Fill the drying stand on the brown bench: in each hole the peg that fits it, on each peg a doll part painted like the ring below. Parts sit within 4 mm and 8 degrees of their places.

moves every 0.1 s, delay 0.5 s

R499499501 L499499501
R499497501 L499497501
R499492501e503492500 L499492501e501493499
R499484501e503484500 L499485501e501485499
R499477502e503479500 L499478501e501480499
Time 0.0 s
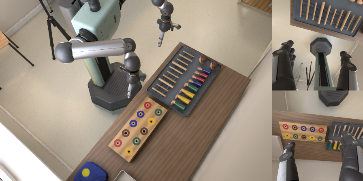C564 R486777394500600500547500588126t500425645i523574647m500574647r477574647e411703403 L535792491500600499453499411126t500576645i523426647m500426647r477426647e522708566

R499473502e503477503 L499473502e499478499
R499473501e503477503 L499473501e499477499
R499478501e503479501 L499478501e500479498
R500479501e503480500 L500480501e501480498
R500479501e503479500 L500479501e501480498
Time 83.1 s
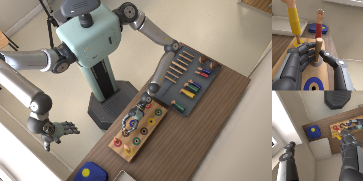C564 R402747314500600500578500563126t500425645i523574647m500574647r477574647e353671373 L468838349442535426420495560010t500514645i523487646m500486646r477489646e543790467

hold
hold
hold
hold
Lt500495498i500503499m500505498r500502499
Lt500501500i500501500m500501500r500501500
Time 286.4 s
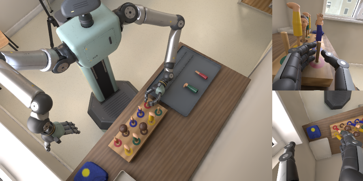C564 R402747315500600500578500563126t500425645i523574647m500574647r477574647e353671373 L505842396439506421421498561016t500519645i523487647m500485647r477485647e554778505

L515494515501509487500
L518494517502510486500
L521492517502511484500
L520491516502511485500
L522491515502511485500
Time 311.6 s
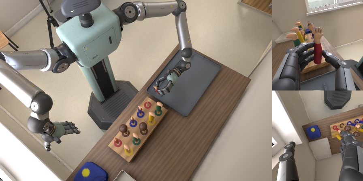C564 R403747315500600500578500563126t500425645i523574647m500574647r477574647e353671372 L516821405428517433435518574019t500520645i523483646m500483646r477484647e555764521

L491503492499495506500
L495502496500498503500
L497500498500499501500
L499500500
hold
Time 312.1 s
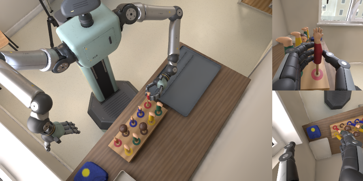C564 R402747315500600500578500563126t500425645i523574647m500574647r477574647e353671373 L505822396438500422422503562019t500520645i523483646m500483646r477484647e551775519

hold
hold
L500501501
L500503501
L500505501
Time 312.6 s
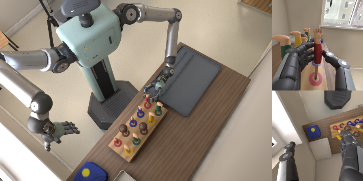C564 R402747315500600500578500563126t500425645i523574647m500574647r477574647e353671372 L504823395439499421421501561019t500520645i523483646m500483646r477484647e550777518

L500505501
L500504501
L500503501
L499502501
L499501501
L499501501
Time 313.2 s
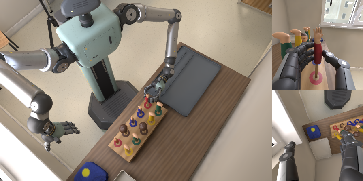C564 R402747315500600500578500563126t500425645i523574647m500574647r477574647e353671372 L504825395439499421421501561019t500520645i523483646m500483646r477484647e550778518

hold
L500502501
L500504500
L499505500
L499505501
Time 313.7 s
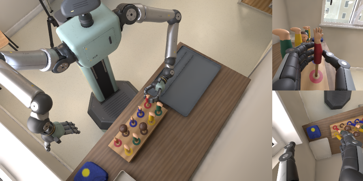C564 R402747315500600500578500563126t500425645i523574647m500574647r477574647e353671372 L504826395439499421421501561019t500520645i523483646m500483646r477484647e550779517

L499505501
L499505501
L499505501
L499505501
L499504501
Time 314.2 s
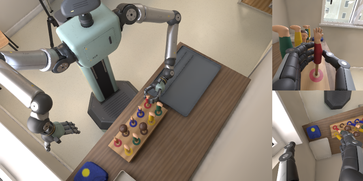C564 R402747315500600500578500563126t500425645i523574647m500574647r477574647e353671372 L504829395439499421421501561019t500520645i523483646m500483646r477484647e549780517

L499504501
L499504501
hold
hold
hold
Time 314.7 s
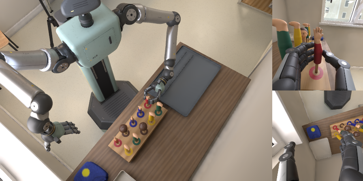C564 R402747315500600500578500563126t500425645i523574647m500574647r477574647e353671373 L504832395439500421421501561019t500520645i523483646m500483646r477484647e548781516

hold
hold
L501500501i500509497m500506498
hold
L500500501
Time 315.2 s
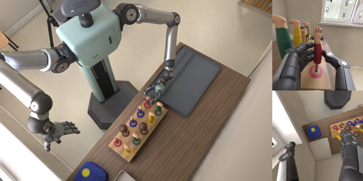C564 R402747315500600500578500563126t500425645i523574647m500574647r477574647e353671373 L504833395439499421421501561019t500520645i523483646m500483646r477484647e548782516

hold
hold
Lt500493498i500505498m500503499r500504499
Lt500499500i500501500m500501500r500501500
Lt500501500i500499500m500499500r500499500
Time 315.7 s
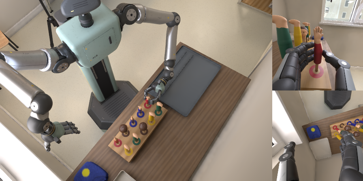C564 R402747315500600500578500563126t500425645i523574647m500574647r477574647e353671372 L504833395439499421421501561019t500520645i523483646m500483646r477484647e548782516

hold
Lt500500499i500499500m500499500r500499500
Lt500501500i500499500m500499500r500499500
Lt500504500i500495500m500496500r500495500
Lt500506500i500494500m500494500r500493500
Lt500505500r500494499
Lt500502500
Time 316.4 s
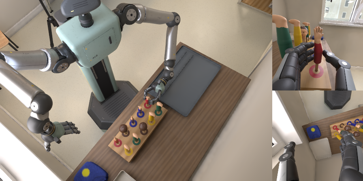C564 R402747315500600500578500563126t500425645i523574647m500574647r477574647e353671372 L504833395439499421421501561023t500522645i523482647m500482646r477482647e548782516

Lm500498500
Lt500499500r500499500
L501499503
L504499507
L508498512
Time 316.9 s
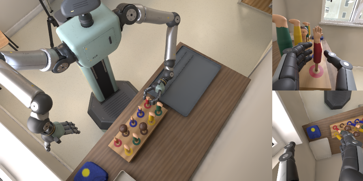C564 R402747315500600500578500563126t500425645i523574647m500574647r477574647e353671372 L504833395439500421421501561034t500527645i523476647m500476646r477476646e548782516

L512497519
L517494525
L519489529
L520483531
L519476529
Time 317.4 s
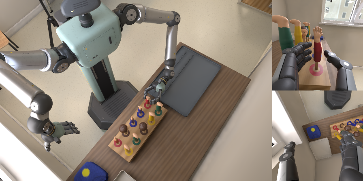C564 R402747314500600500578500563126t500425645i523574647m500574647r477574647e353671373 L506833398439500421421501561034t500527645i523475647m500475646r477475646e548781518

L516474523
L512476517
L507482511
L502491505
hold
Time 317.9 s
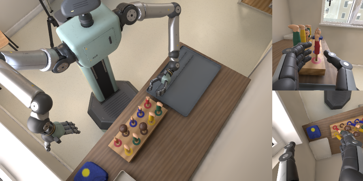C564 R402747315500600500578500563126t500425645i523574647m500574647r477574647e353671372 L517825412439500421421501561034t500527645i523475647m500475646r477475646e549769529

hold
hold
hold
hold
hold
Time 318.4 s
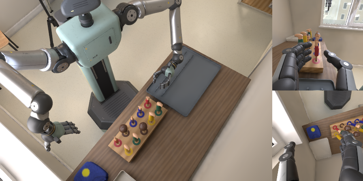C564 R402747315500600500578500563126t500425645i523574647m500574647r477574647e353671372 L521818417439500421421501561034t500527645i523475647m500475646r477475646e550762534

hold
hold
hold
hold
hold
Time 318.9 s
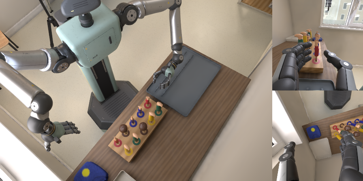C564 R402747315500600500578500563126t500425645i523574647m500574647r477574647e353671372 L521818417439499421421501561034t500527645i523475647m500475646r477475646e550762533

hold
hold
hold
hold
hold
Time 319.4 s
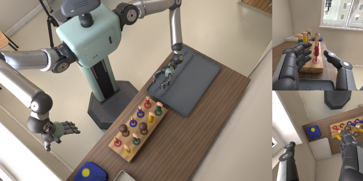C564 R402747315500600500578500563126t500425645i523574647m500574647r477574647e353671372 L521818417439499421421501561034t500527645i523475647m500475646r477475646e550762533

done
